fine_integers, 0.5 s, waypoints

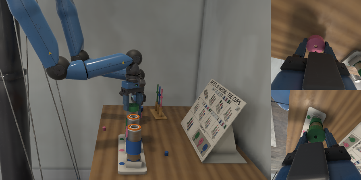R 483 7 176, 0 0 -100, 69 73 0, 59. L 464 252 46, 0 0 -100, 39 -92 0, 59. Base. Camera 690 -1169 586, -16 95 -27, 98 17 3
48251,704,17599,11604,29136,-30,5855,46364,25248,4602,-30778,-6196,-41,5867,0,0,0

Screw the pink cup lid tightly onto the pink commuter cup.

48250,706,17462,11598,29114,-12,4837,46431,25268,4945,-30783,-6201,-22,4780,12,0,0
